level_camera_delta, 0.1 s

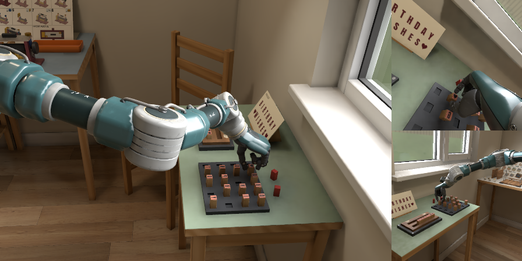R 180 645 846, 0 100 0, 100 0 8, 10, tips 15 29 124, 15 65 126, 6 43 74, -10 40 66, -21 40 59. Base. Camera 687, 2 53 85, 100 -3 0

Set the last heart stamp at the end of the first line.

R500500500500500500492t500505500i501493499m500500500r500500499l500500499 B500500500
